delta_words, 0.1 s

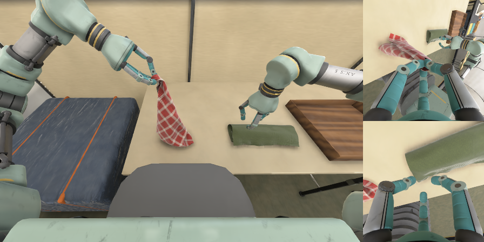R 291 398 331, -1 100 0, 64 0 -77, 38, tips 0 -27 147, 23 14 147, -23 13 147. L -96 220 368, 71 71 0, 61 -61 50, 0, tips 0 7 147, 4 -2 147, -10 -6 147. Base. Head 0 50. Camera 528, 0 77 64, 100 0 0

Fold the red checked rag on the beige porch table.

R right 0t500500500i500500500m500500500 L left 43 down 45 tipaway 0 open 3t500486492i484509489m517510490 B500500500
